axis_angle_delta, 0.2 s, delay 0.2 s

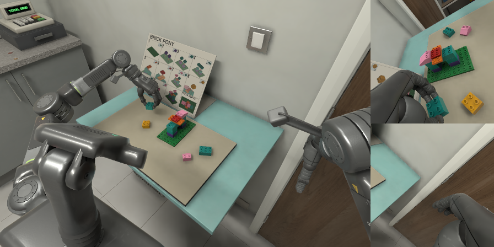R 421 -317 295, 0 0 -100, 100 0 0, 96, tips 15 -12 123, 21 106 124, 4 106 125, -13 107 122, -28 104 102. L 597 287 97, 0 0 -100, -30 95 0, 26, tips 15 -25 124, 23 -66 125, 6 -65 125, -10 -40 62, -21 -40 56. Base. Camera 58 -241 681, 61 39 -69, 53 -85 -1

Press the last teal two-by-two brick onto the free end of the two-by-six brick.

right position: 0.0 0.0 0.0; rotation: 0.73 0.68 0.00 0.1
left position: -3.0 -9.0 3.3; rotation: -0.01 0.03 -1.00 13.2; gripper: 1.1; thumb: 0.3 -2.6 -0.8; index: -0.1 1.3 -0.4; middle: 0.0 1.3 -0.5; ring: 0.0 -0.1 -0.5; little: 0.0 -0.1 -0.3
base: 0.0 0.0 0.0
